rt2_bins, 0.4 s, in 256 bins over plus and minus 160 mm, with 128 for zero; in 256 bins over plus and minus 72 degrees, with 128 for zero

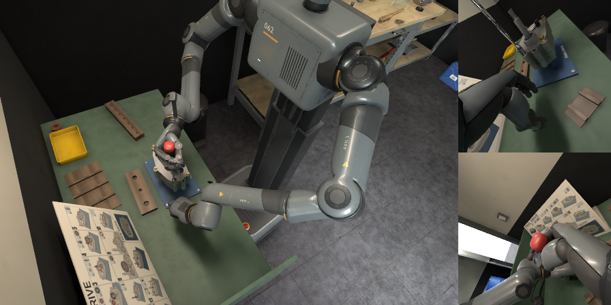R 491 23 1136, 1 100 2, 97 -1 -26, 0, tips 16 54 116, 23 42 120, 6 43 118, -13 55 120. L 513 71 880, 0 0 -100, -22 97 0, 58, tips 16 -9 124, 27 -84 125, 6 -84 125, -13 -40 67. Base. Camera 698 392 1807, -42 -39 -82, -77 62 10

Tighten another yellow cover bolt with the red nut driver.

0 132 128 128 128 129 118 255 128 128 128 128 128 128 128 128 128 128 128 128 128 128 128 128 128 128 101 128 128 128 128 128 128 128 128 128 128 128 128 128 128 128
